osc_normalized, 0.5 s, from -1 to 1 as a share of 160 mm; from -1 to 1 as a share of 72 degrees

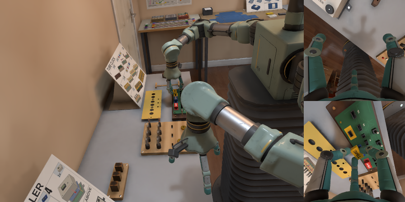R 457 -284 81, 0 0 -100, -50 87 0, 24, tips 0 -19 146, 20 11 146, -15 10 145. L 393 362 202, 0 0 -100, 94 -34 0, 142, tips 0 82 147, 71 -41 147, -71 -41 147. Base. Camera 445 815 732, 11 -83 -54, -99 -5 -11

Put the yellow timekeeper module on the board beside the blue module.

[-0.016, -0.145, -0.094, 0.000, 0.000, 0.000, 0.88, 0.000, 0.000, 0.000, -0.006, 0.000, 0.001, -0.006, -0.009, 0.002, 0.002, -0.002, 0.000, 0.000, 0.000, 0.000, -1.00, 0.000, 0.000, 0.000, 0.000, 0.000, 0.000, 0.000, 0.000, 0.000, 0.000, 0.000, 0.000]
